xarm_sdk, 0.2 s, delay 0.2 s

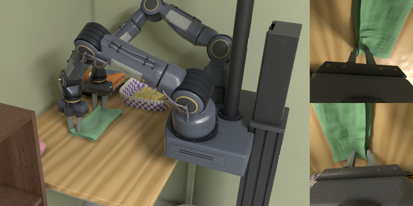R 558 -94 28, 0 0 -100, 100 2 0, 34. L 560 106 28, 0 0 -100, -100 -3 0, 25. Base. Camera -210 1222 866, 32 -82 -48, -93 -38 3
right.set_servo_cartesian([558.1, -93.9, 28.3, -179.8, 0.0, 91.4])
right.set_gripper_position(263)
left.set_servo_cartesian([560.0, 105.8, 27.6, 180.0, 0.0, -88.5])
left.set_gripper_position(193)
base.move(0.0, 0.0, 0.0)

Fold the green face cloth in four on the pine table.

right.set_servo_cartesian([563.8, -94.0, 29.4, -179.7, -0.1, 91.4])
right.set_gripper_position(357)
left.set_servo_cartesian([565.3, 105.5, 28.7, 179.9, 0.1, -88.5])
left.set_gripper_position(354)
